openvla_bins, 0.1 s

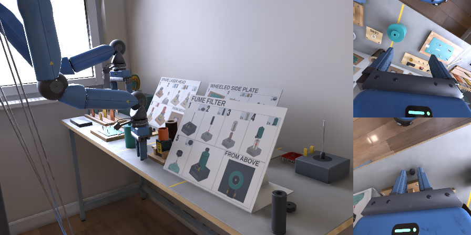R -141 152 1259, 5 97 23, -42 -19 89, 30. L -256 -100 1454, 5 97 23, -76 -11 65, 94. Base. Camera 1208, -5 -97 -23

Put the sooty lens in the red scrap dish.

128 129 128 128 128 128 28 128 128 128 128 128 128 255 128 128 128
